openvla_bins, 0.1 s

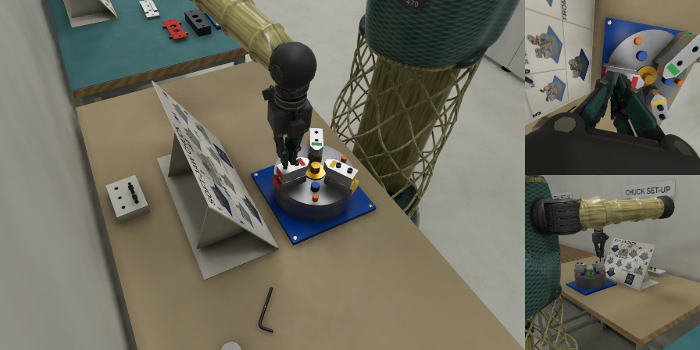R 55 -50 880, 0 65 76, 95 -22 20, 6. Base. Camera 832, 1 -65 -76

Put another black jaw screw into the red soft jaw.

128 129 130 128 128 128 0 128 128 128
